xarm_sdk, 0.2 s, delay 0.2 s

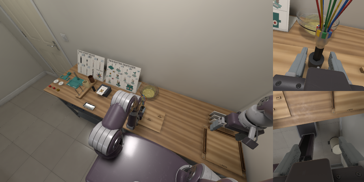R 303 -281 491, 0 0 -100, 0 -100 0, 94. L 466 181 100, 94 -2 -33, -2 -100 0, 52. Base. Head 24 52. Camera 10 30 978, 56 25 -79, 41 -91 0
right.set_servo_cartesian([302.8, -281.3, 491.3, -180.0, 0.1, 0.0])
right.set_gripper_position(850)
left.set_servo_cartesian([466.2, 180.8, 99.8, 179.5, -70.6, -0.6])
left.set_gripper_position(467)
base.move(0.0, 0.0, 0.0)
head.move(23.9, 52.1)

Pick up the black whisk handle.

right.set_servo_cartesian([303.7, -281.5, 491.0, -180.0, 0.0, 0.0])
left.set_servo_cartesian([509.8, 179.1, 84.0, 179.7, -70.3, -0.7])
base.move(0.0, 0.1, 0.0)
head.move(23.8, 52.1)
